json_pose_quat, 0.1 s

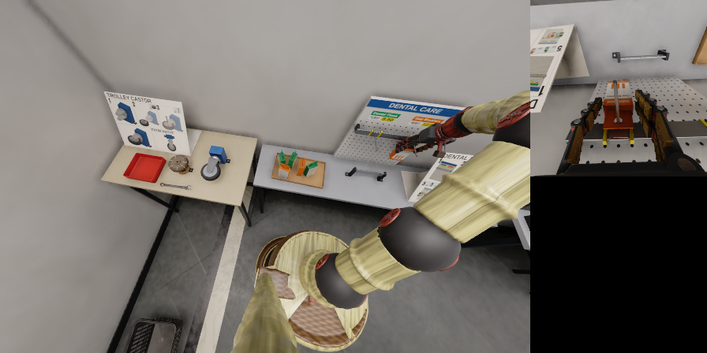R 638 -352 250, 27 -1 -96, -2 100 -1, 68. Base. Camera 38 200 942, 42 9 -90, 21 -98 0
{"arm": {"position": [0.638, -0.352, 0.250], "rotation": [0.136, -0.011, 0.991, -0.005], "gripper": 0.068}, "base": [0.000, 0.000, 0.000]}

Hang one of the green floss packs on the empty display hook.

{"arm": {"position": [0.634, -0.352, 0.250]}}
